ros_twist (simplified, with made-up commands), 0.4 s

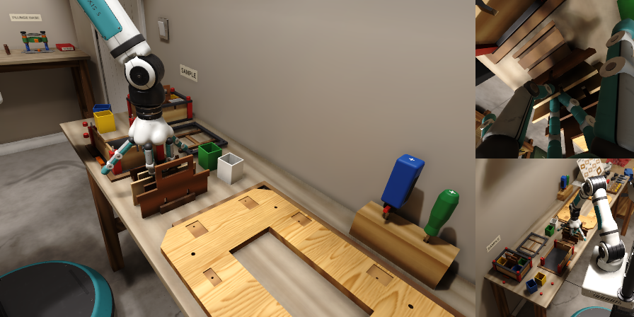R 372 -397 76, 0 0 -100, -17 -99 0, 11, tips 0 -14 147, 112 -36 130, 8 11 146, -8 11 146, -113 -36 129. Base. Camera 19 -942 484, 68 53 -51, 64 -77 7

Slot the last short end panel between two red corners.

twist: {linear: {x: -0.001, y: 0.000, z: 0.000}, angular: {x: 0.00, y: 0.00, z: 0.00}}
gripper: {position: 0.005}
thumb: {thumb_x: 0.000, thumb_y: 0.010, thumb_z: 0.001}
index: {index_x: -0.003, index_y: -0.001, index_z: 0.003}
middle: {middle_x: -0.005, middle_y: -0.005, middle_z: 0.000}
ring: {ring_x: 0.007, ring_y: -0.005, ring_z: 0.000}
little: {little_x: 0.000, little_y: 0.000, little_z: 0.000}
cmd_vel: {linear: {x: 0.000, y: 0.000}, angular: {z: 0.000}}
